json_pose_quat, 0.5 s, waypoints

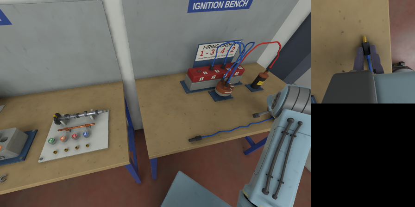R 753 -118 16, 42 -37 -83, -66 -75 0, 15. Base. Camera 4 228 631, 54 36 -76, 56 -83 0
{"arm": {"position": [0.753, -0.118, 0.016], "rotation": [0.103, 0.896, -0.335, 0.273], "gripper": 0.015}, "base": [0.000, 0.000, 0.000]}

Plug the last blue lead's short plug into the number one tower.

{"arm": {"position": [0.758, -0.089, 0.146], "rotation": [-0.097, 0.801, -0.530, 0.262], "gripper": 0.000}}
